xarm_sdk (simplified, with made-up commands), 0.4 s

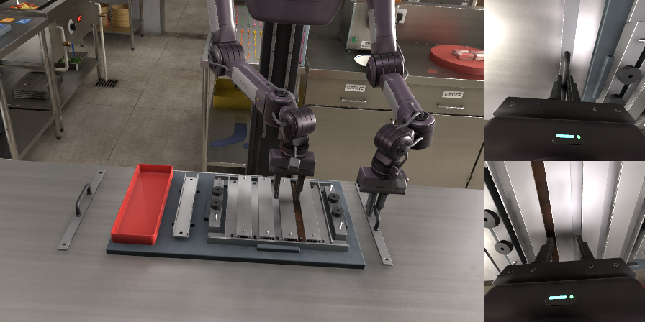R 473 11 60, 0 -1 -100, 1 -100 1, 44. L 495 236 39, -1 0 -100, 1 -100 0, 9. Base. Camera 1433 -131 739, -85 2 -52, -2 100 7
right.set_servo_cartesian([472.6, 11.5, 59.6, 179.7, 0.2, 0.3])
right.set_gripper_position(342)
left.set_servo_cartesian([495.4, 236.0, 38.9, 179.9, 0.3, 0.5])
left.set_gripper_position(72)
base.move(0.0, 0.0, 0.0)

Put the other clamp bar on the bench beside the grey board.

right.set_servo_cartesian([472.2, 10.6, 44.0, 180.0, 0.1, 0.4])
left.set_servo_cartesian([495.1, 235.3, 28.1, 180.2, -0.1, 0.6])
left.set_gripper_position(0)
base.move(-0.1, -0.1, 0.0)
